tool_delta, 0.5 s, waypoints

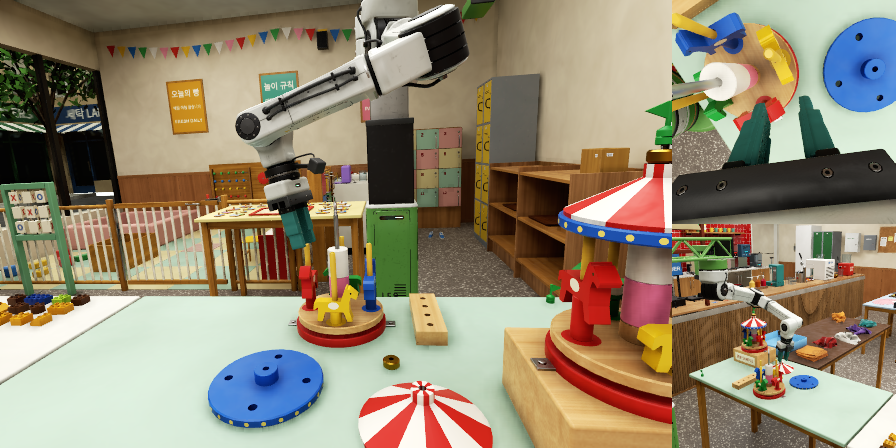R -76 170 704, 23 97 -9, -41 1 -91, 32. Base. Camera 382, -1 20 98, 100 5 0

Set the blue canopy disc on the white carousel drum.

R479664619486519537528 B500500500
